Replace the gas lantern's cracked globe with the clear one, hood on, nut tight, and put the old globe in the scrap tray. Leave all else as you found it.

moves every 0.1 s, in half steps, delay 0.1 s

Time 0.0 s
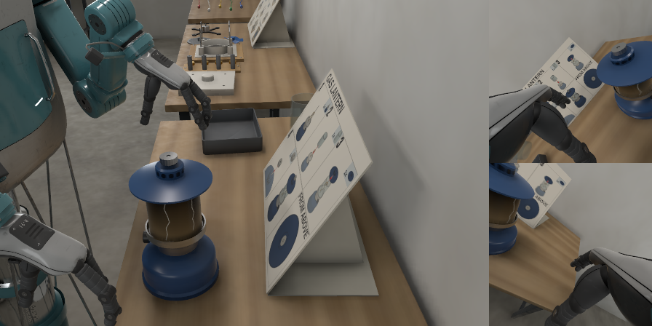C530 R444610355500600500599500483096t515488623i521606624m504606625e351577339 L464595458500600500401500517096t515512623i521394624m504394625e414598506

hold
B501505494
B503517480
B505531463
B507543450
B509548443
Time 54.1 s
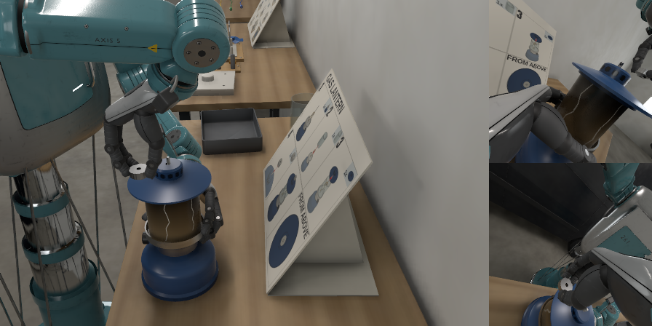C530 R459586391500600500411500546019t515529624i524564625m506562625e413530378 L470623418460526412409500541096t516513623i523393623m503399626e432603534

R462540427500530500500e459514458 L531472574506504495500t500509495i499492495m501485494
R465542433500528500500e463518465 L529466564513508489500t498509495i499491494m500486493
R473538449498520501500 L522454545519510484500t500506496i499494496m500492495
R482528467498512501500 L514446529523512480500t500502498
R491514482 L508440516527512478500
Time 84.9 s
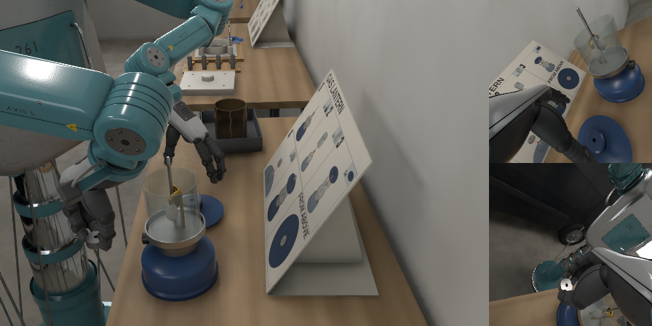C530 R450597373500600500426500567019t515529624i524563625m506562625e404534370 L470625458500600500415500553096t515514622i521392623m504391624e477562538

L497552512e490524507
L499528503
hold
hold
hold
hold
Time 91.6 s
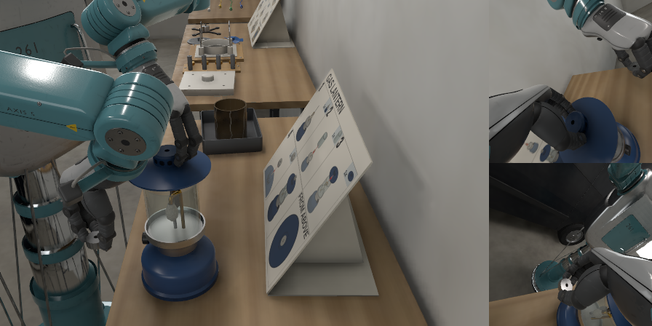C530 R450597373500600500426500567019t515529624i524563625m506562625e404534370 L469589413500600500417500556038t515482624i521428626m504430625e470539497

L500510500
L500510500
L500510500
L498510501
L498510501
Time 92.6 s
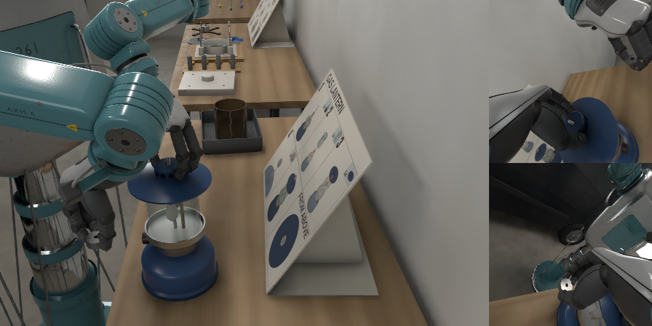C530 R450597373500600500426500567019t515529624i524563625m506562625e404534370 L469594413500600500417500556038t515482624i521428626m504430625e470542497

hold
R505482506500502500500 L501502502t500488498i500508498m500504499
R513464514500506500500 Lt500496500i500503500m500501500
R517456521500518500500 Lt500501500i500499500m500499500
R516460523502530499500 L500498500t500501500i500499500m500499500
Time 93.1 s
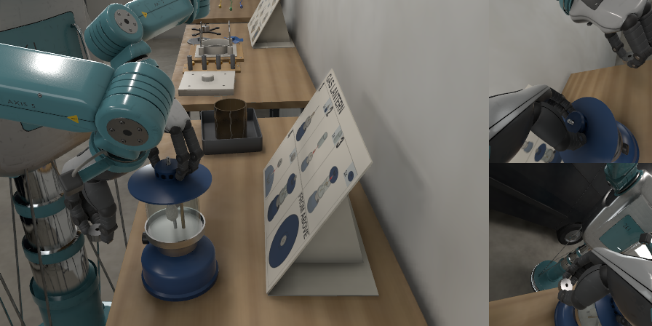C530 R452592374500600499428500570019t515529624i524563625m506562625e405532370 L469594413500600500417500556039t515483625i521427626m504430625e470542497

R515464526502536499500 L500486500t500501500i500498500m500498500
R516466528500538500500e489480492 L500468500498500501500t500502500i500498500m500497500e504478503
R518468531500538500500e488478493 L502452504491500504500t500505500i500494500m500493500e512474516
R517470534500538500500 L507444510485500510500t500510500i500489500m500487500
R516472537502538499500 L519452526478500515500t500513500i500485500m500484500
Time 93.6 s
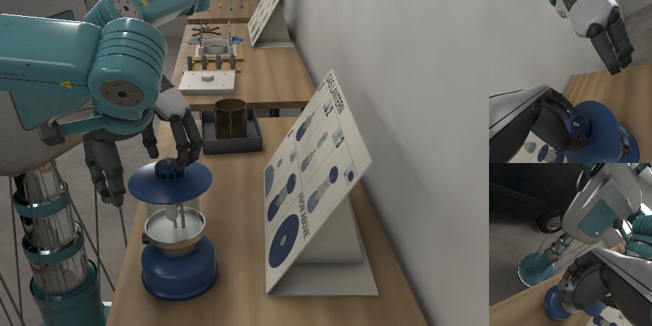C530 R456583382500600500455500589019t515529624i524563625m506562625e401528368 L469587413498600496417500556049t515487625i521422626m504424625e473538501

R518474536502536499500 L528466540472500520500t500516500i500484500m500482500
R518476538500536500500 L533490550468500522500t500517499i500483500m500482500
R517476540500538500500 L536510556468500522500t500517497i500484498m500482499
R516478541502538499500 L534526552468500522500t500516493i500484494m500483495
R516482541502536499500e485484492 L532536547468502522500t500515492i500484491m500483492e504552605
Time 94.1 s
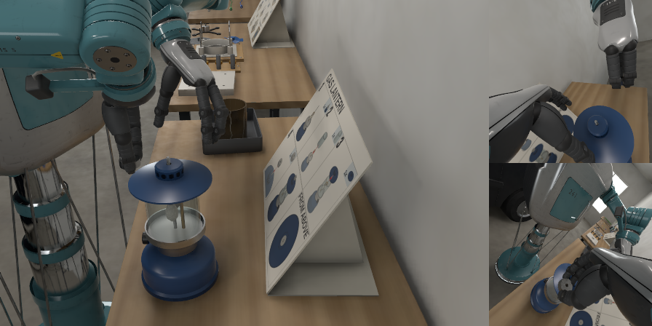C530 R461576392500600499489501599019t515529624i524563625m506562625e397525365 L476582424480593470417500556096t515513623i521395624m504395625e481547527

R517486543502536499500e489482496 L527546542468502522500t501517490i500483489m500483489e495552598
R519488548500532500500 L526552539468500522500t497516488i500482487m500484489e484556586
R525498566500520500500 L522558532468498522500t500511490i500488490m500488490e478556573
R530512579 L518562527468500522500t500505494
R522530563 L513566522467500523500
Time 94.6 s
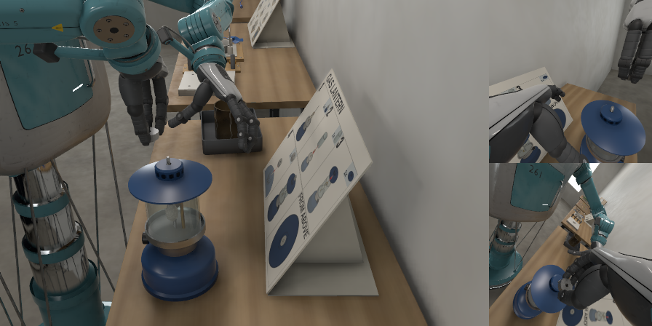C530 R466574407500600500514500599019t515529624i524563625m506562625e399522367 L482595433463575445417500556096t514535607i521372608m504372610e476562548

R511538532 L510566515467500523500i500499499
R503526510 L503568505468500522500
L496568497468500522500
L491564491468498520500e514486464
Rt501514496m500495498 L492558484468498520500e512490443
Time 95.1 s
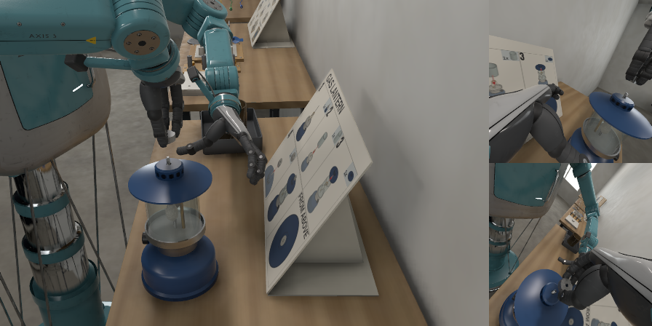C530 R468580414500600500514500599019t515529624i524563625m506562625e402525368 L482612435449546427418499557096t515536607i521370607m504370608e474566549

R499500498 L485544474473498518500e500512440
L478528468480500514500e490526452
L485514478488500508500
hold
hold
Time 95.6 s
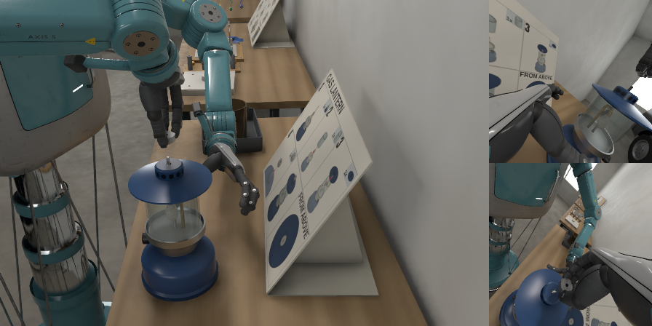C530 R468580414500600500514500599019t515529624i524563625m506562625e402525368 L479620429445525420417500556096t515536607i521370607m504370608e473569538

hold
L491504486t500498503i500503503m500502503
L482508473t500492507i500508507m500508507
L474510464t500488510i500511510m500512510
L472512460t500489508i500512509m500512509
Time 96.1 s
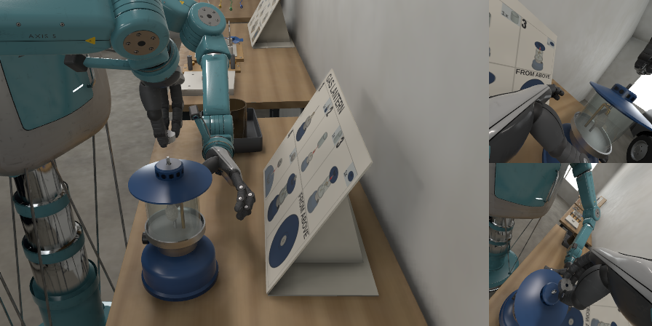C530 R468580414500600500514500599019t515529624i524563625m506562625e402525368 L476621425445526420417500556096t515531611i521375612m504375613e471572535

L470512457t500492505i500513509m500512509
L471514459t500495502i500514508m500512507
L474512461t500497501i500513506m500513505
L480510468t500496502i500515504m500513503
L489506483t500494504i500509502m500511501
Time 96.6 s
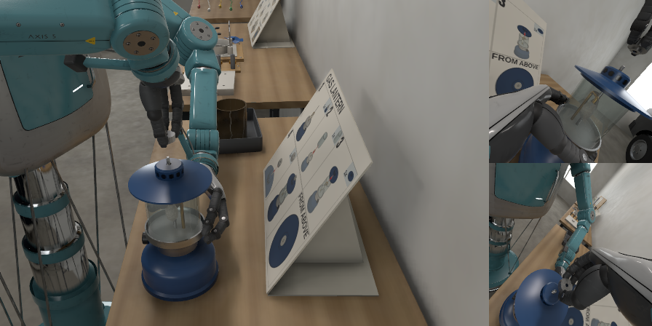C530 R468580414500600500514500599019t515529624i524563625m506562625e402525368 L469624415445525420417500556096t515520619i521395624m504395625e466578527

L493504495t500492504i499497499m500511500
Lt500491504m500498500
Lt500492502i499511502m500499500
Lt501487503i499522504m501501500
Lt501481503i499525504m501507500
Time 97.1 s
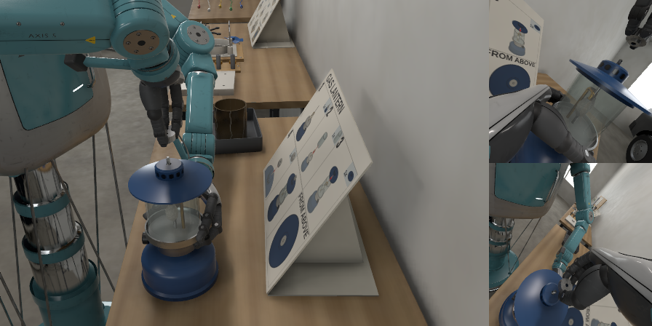C530 R468580414500600500514500599019t515529624i524563625m506562625e402525368 L468625414446526420417500556096t515514622i522395624m503401625e466578526

hold
Rt503514496 Lt500483503i498521503
Li497520503
Lt500485502
hold
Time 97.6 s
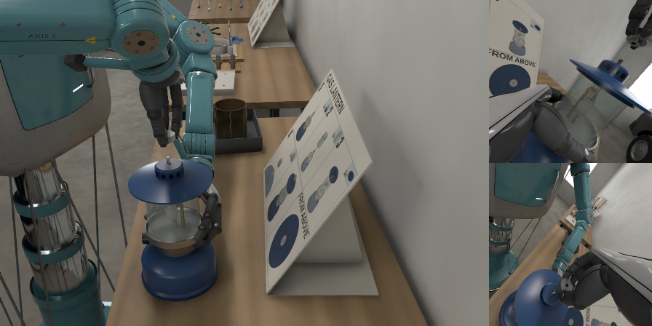C530 R468580414500600500514500599019t515529624i524563625m506562625e402525368 L468625414446526420417500556095t515510623i523396624m503405625e466579527

R500504500
R500508500
R499512498 Lt499487502i498522504
R499512498
R499512498
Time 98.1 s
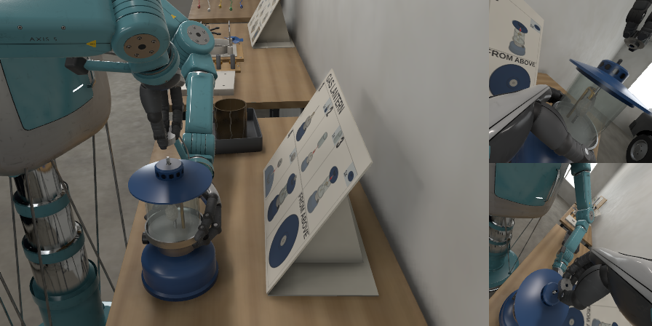C530 R468581414500600500514500599019t515529624i524563625m506562625e402526368 L468625414446526420417500556095t516510623i523395624m503405625e466579527

R500510500
R499510498
R499510498
R499510498
R502510499e501496502
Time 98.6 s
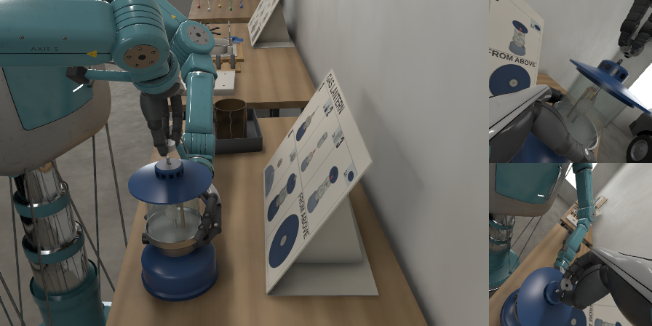C530 R468584414500600500514500599019t515529624i524563625m506562625e402527368 L468625414446526420417500556095t515510623i523395624m503405625e466579527

R502510499
R502508499 Lt498488502i497523504
R499510498
R499508498
R499508498
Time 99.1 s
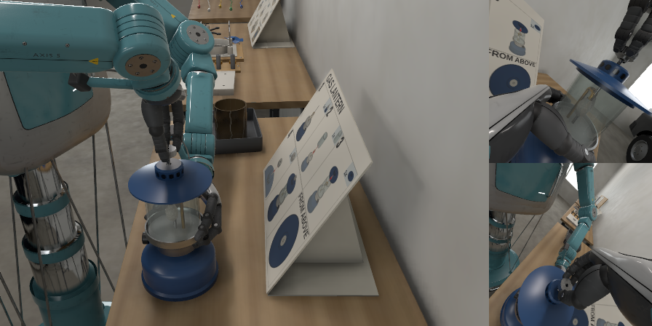C530 R468587414500600500514500599019t515529624i524563625m506562625e402527368 L468625414446526420417500556095t515510623i522396624m503405625e466578526

R500500500 L500500500500500500500
R500496500
hold
hold
hold
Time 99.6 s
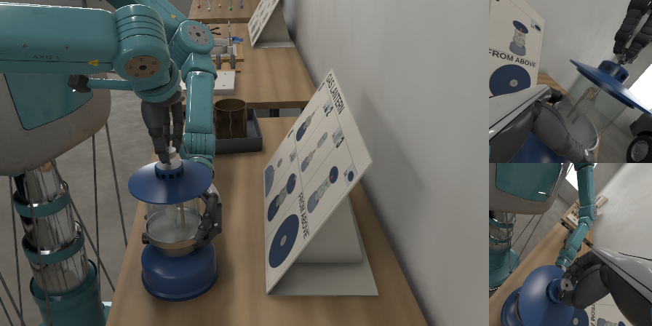C530 R468587414500600500514500599019t515528624i524563625m506562625e402527368 L468625414446525420417500556095t515511623i522396624m503405626e466578527

hold
hold
R502500499
hold
R501502502
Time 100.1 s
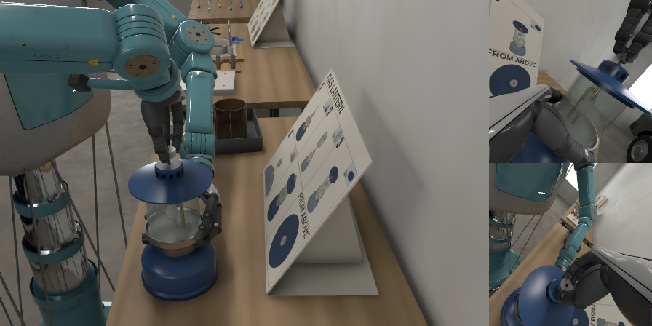C530 R468587414500600500514500599019t515529624i524563625m506562625e402527368 L468625414446526420417500556095t515511623i522396624m503405626e466578527

hold
R499502503 Lt498488502i497523503m503502500
R496502502
R496504500
R497504499
